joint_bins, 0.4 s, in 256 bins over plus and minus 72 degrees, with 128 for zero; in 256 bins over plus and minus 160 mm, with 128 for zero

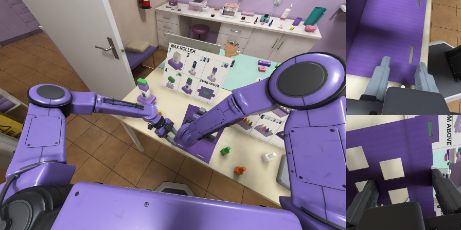R joints 124 -3 38 119 -97 -90 89, 500 -94 902, 80 -31 -51, 48 -20 86, 84. L joints 98 37 50 105 -22 -41 -80, 394 26 821, -26 -66 -70, -93 37 0, 40. Torso joints 733. Base. Head 7 55. Camera 121 9 1438, 57 7 -82, 12 -99 0

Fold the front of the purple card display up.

119 153 134 108 146 164 63 195 128 128 128 128 128 128 128 109 128 128 128 128 128 128
